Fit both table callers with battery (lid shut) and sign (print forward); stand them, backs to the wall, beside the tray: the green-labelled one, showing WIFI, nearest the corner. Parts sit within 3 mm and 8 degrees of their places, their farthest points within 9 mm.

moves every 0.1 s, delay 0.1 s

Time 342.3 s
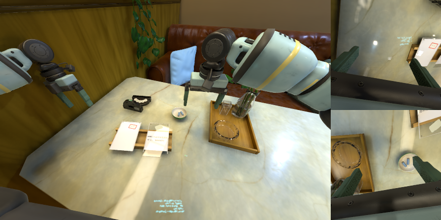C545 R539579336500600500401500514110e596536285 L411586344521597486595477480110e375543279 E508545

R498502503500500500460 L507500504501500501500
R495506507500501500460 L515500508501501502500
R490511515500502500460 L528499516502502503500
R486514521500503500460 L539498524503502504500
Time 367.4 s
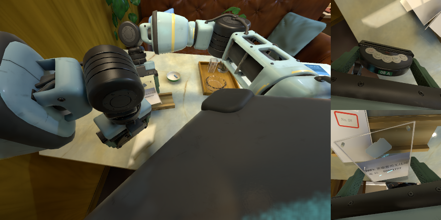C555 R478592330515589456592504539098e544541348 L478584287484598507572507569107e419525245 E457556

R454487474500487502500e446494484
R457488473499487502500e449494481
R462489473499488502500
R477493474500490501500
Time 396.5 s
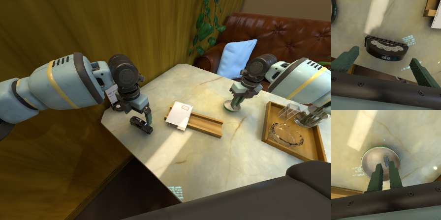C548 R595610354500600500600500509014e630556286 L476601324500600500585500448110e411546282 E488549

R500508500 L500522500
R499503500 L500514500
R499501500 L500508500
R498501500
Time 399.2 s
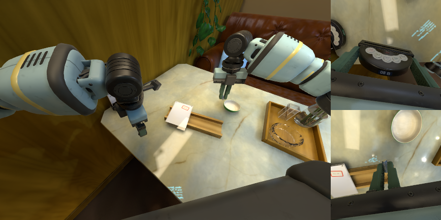C548 R566587347510598482595485474009e612541302 L479587314488597523538525411107e411533281 E488549

R466484492496510496500e476475511 L506493497504517508500
R466485491496509496500e474475511 L506495496504517509500
R465484491497509496500e471474509 L506494496504516509500
R465483491497509495500e468472508 L506493496504516509500
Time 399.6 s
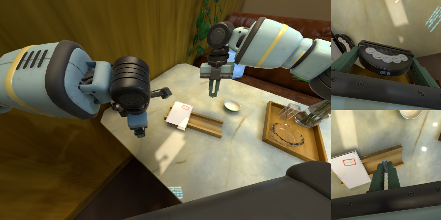C549 R552581343514596475589477461009e601530306 L481584312484593532510534407107e414528281 E488549

R466485490497509495500e468473506 L506493496503516509500
R467486489497509495500e469480505 L506494495503516510500
R467487487497509495500e470488505 L507493496503516510500
R468489485497509495500e473493504 L507494496503516511500
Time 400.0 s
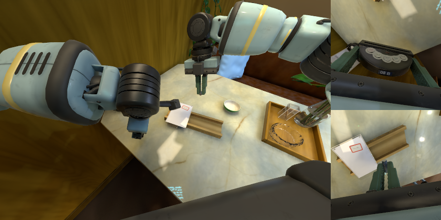C548 R537575339517593469581468451009e587522309 L484582311480589541483538409107e419524282 E488549

R469489484497508495500e473490502 L506493496502515511500
R469489483497508495500e471486500 L506493495502515512500
R469490482497508495500e471489500 L506494495502515512500
R469489483498508495500e471492500 L506493496502515512500
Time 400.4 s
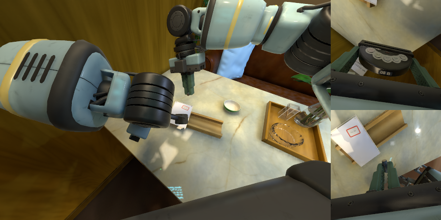C548 R523570331520590462571460443009e575517309 L486579309475583549456536418107e424519282 E488549

R469489483498508494500e470494499 L506493496502514512500
R469489484497508494500e468495498 L506493496502514513500
R468490483497508494500 L506493495502513514500
R469490483498508494500 L507493495502513514500
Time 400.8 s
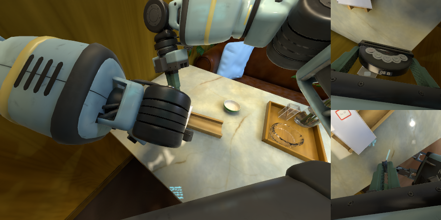C548 R510565324523587456560452436009e562515309 L489576307472577558433527431107e431514282 E488549

R469490483498508494500 L507493496501513514500
R469489483498508494500 L506493496501513514500
R470491483498507493500e466499492 L506494496501512514500
R473493483498507493500e469499491 L505494495501511513500
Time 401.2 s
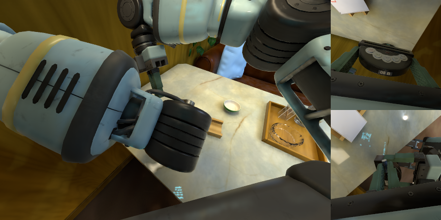C548 R496561317526583451547445432009e548515306 L492574305468569565417513446107e438510281 E488549

R483501482498507494500e483500495 L504495496500508510500
R493510482498505496500e497500499 L503497498500505506500
R500513486499503497500e505502502
R503511491499502498500e507503503
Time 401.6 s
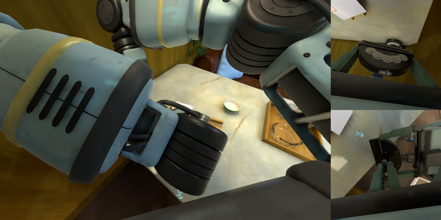C548 R490562309529580447537439430009e544515305 L493572304467565569411502455107e441507281 E488549

R503506495
R501502498500501500500
R500500500
hold
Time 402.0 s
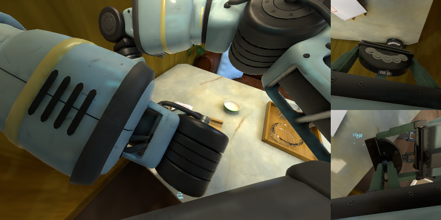C548 R491565307529579446535439429009e546515306 L493572304467565569411502455107e441508281 E488549

L500499500500500501500
hold
R501502498 L500500500
R501506495501499499500
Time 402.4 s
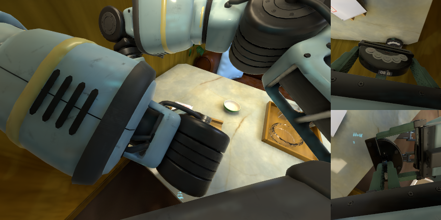C548 R491565307529579446535439429009e546515306 L493572304466564569411501455107e442507281 E488549

R502508494
R502507494
R501505497
hold
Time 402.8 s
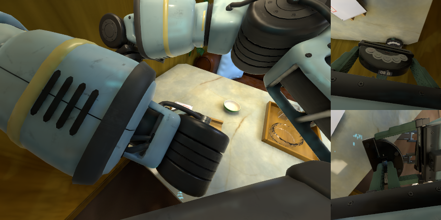C548 R492568305530579447535439429009e547516306 L493572304466564569411501455107e441507281 E488549

R500501500
hold
hold
R500499500500500500510
R500499500500500500505
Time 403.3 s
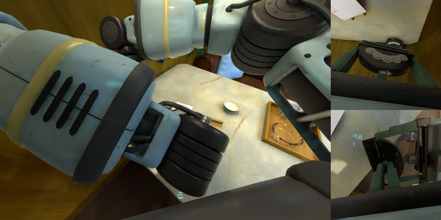C548 R492568305530579447535439429018e547516306 L493572304466564569411501455107e441507281 E488549

hold
hold
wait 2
R499499501
R498496503
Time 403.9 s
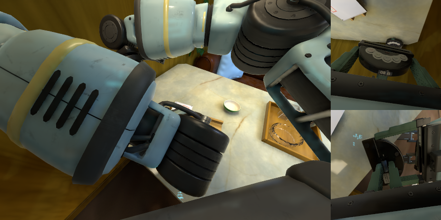C548 R492568305530579447535439429014e547516306 L493572304466564569411501455107e441507281 E488549

R497497505503500502500
R497500508509499505500
R497503508513499506500e510486497
R498504506512500506500e512486497
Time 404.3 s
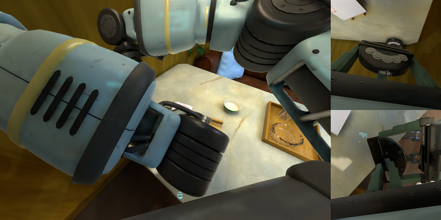C548 R490568308525586456539449423014e549513305 L493572304466564569411501455107e441507281 E488549

R500505502508500504500e510490498
R502506498504500502500
R503507495
R503509494
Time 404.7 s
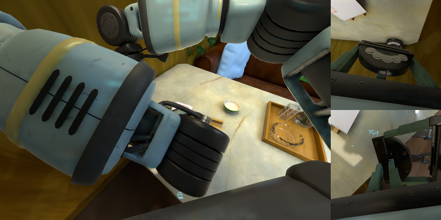C548 R491570308522590463540457419013e552510305 L493572304466565568411501455107e441507281 E488549

R503508494
hold
R501502499
R499498502
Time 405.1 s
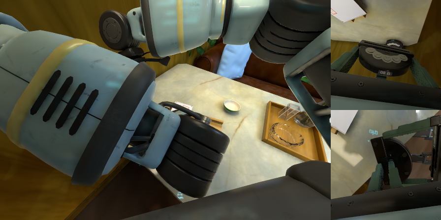C548 R491571307521590463540457419014e553510305 L493573304467565568411501455107e441508281 E488549

R496498506500500500486
R494500511500500500500
R494505512
R496511509
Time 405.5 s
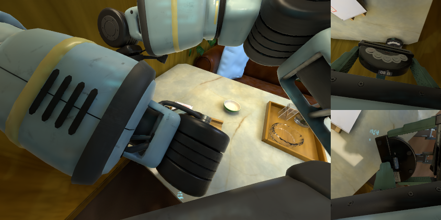C548 R489571311522590463540457419000e550512306 L493572304466564569411501455107e441507281 E488549

R498512505
R500508500e498500500
R501505498
hold
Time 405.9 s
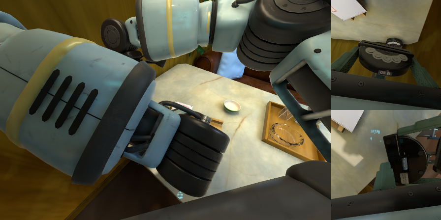C548 R489575312522590463540457419000e549514306 L493572304466565569411501455107e441508281 E488549

hold
hold
R501498497
R503496494
R504493491
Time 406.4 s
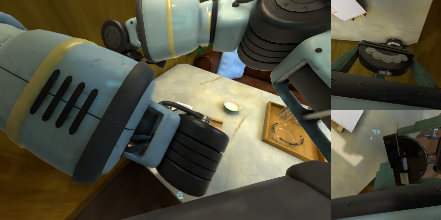C548 R489574311522590463540457419000e550513306 L493572304466565568411501455107e442507281 E488549

R505492489
R505492489
R505492490
R504493491
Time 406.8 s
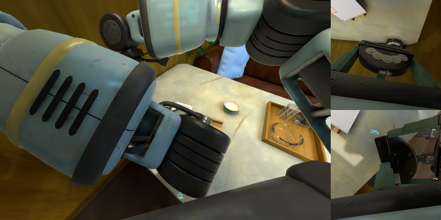C548 R491571308521591463540458419000e553510305 L493572304466565568411501455107e442507281 E488549

R504494492
R503496493
hold
hold
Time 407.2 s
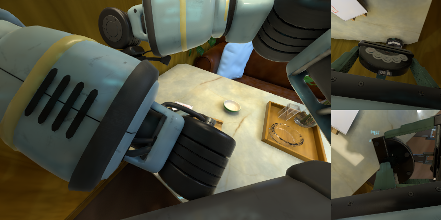C548 R492570307521591465540459418000e554509305 L494571303466564569411501455107e442507281 E488549

R500498497
R499498501
R496493508 L497503504500499499500
R495487516498499500540e490502498 L497504503500499498500
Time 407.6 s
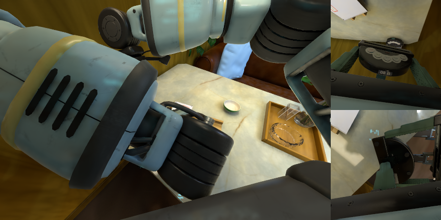C548 R491569308521591464540458419000e552510305 L493571304466564569411502455107e442507281 E488549

R499487525497497504540e493503500 L497505502500496495500
R505494531496495506540e499508503 L496504501502493492500
R511503536496493509540e506514507 L495505501503491488500
R515509539496491511540e509518509 L494506501503489486500
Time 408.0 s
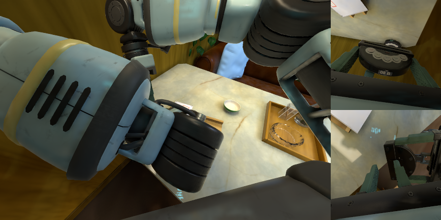C548 R492566321516590460550458424048e552513307 L492573305468566568416513447107e438510282 E488549

R516511540496491512540e507520509 L493506501503488486500
R516511538496491512540 L493506502503488486500
R515511531497492510533 L493506503502488486500
R514510523498494508500 L493505503502487486500e487506500
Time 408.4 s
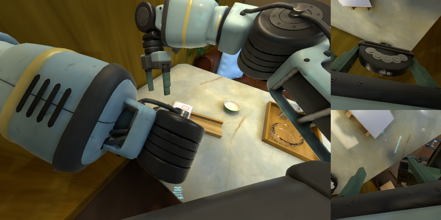C548 R500571338505590456567464435110e554522310 L488577306471571564435534432107e432514282 E488549

R512510514499495506500 L493503504503487486500e489495496
R512510508500496505500 L493502505503487486500e489494495
R511509506500497504500 L493502505502487486500e487501497
R511509505499497504500 L492503505502486486500
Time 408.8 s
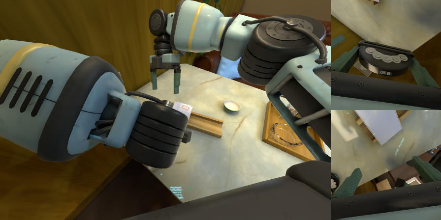C548 R504575341501590455572468439110e558525311 L486577307473574561455546424107e427513281 E488549

R511509505499497504500 L492502505502486486500
R511509505499497504500 L493502505502486487500
R511509505499497505500 L493502505502486487500
R511509505499497505500 L493503505502486487500
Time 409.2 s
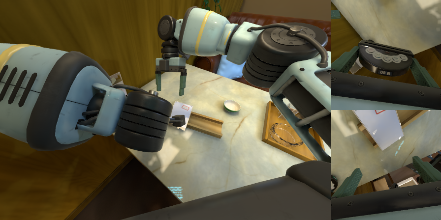C548 R509579344498589454577472443110e563528312 L482579310476578558482555419107e420518281 E488549

R511509506500497504500 L492503506501486487500
R511509505500497504500 L492502506501485487500
R512509505499497504500e508502501 L492502505501485488500
R512509505499497504500e507503501 L493503504501485488500
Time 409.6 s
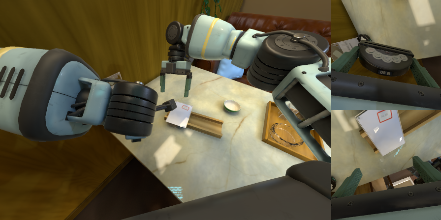C548 R514583346494588453581477447110e567531313 L479580312479581554511557419107e415522280 E488549

R511509506500497505500 L493502505501485488500
R511509505500497505500 L493502505501485488500
R511509505500497504500 L493502505501485488500e488506496
R511509505499497504500 L492503505501485488500
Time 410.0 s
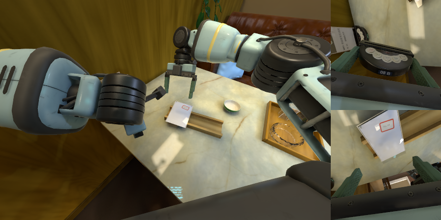C548 R519587348490587452585482450110e571533313 L476581314482584551539554425107e409526279 E488549

R511509505499497504500 L492503505500484489500
R511509505500497504500 L493502505500484489500
R511509505500497505500 L493502505500484489500
R511509505500497505500 L493502505500485489500
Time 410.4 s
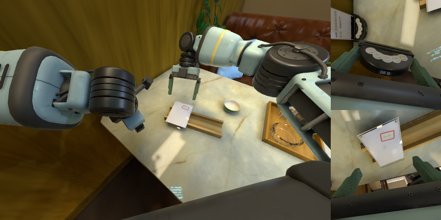C548 R523591350486586451588488454110e574537313 L473582316485587547564545438107e405530277 E488549

R509512504500496506500 L493502505500487491500
R507513503500496507500 L495502503500489493500
R504512502500496507500 L497501502500493496500
R501509501500496506500
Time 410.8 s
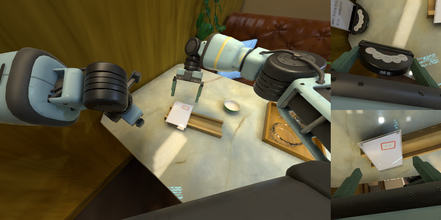C548 R527596352481584450591497460110e577541313 L471583318487589544578537449107e403533276 E488549

R499505500 L500499500
hold
R500500500
hold
R500501499
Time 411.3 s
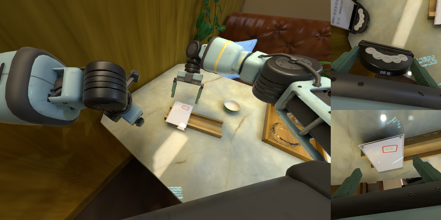C548 R526597352480584450592499462110e577542313 L471583318487589544578537450107e403533276 E488549

R497505493500500501500
R495510487
R493517480e514502499
R491522477
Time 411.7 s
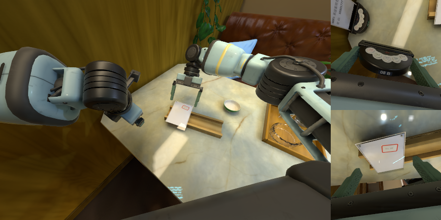C548 R524602347479584450592500462110e581543313 L471583318487589544578537449107e403533276 E488549

R492522481
R494519486
R497513492
R498507496500499500500
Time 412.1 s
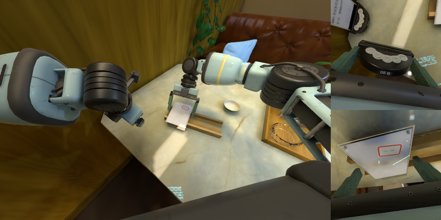C548 R522610340479584450592500462110e584546312 L471583318487589544578537449107e403533276 E488549

R499503498
hold
hold
R500500500500500500460
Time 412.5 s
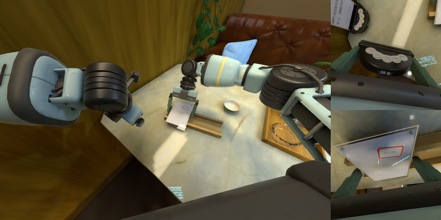C548 R521611340480584449593500462110e584547312 L471583318487589544578537449107e403533276 E488549

R500500500500500500460
R500500500500500500460
R500500500500500500490
R500500500500500500490
R500500500500500500490
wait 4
R500491500500501501500
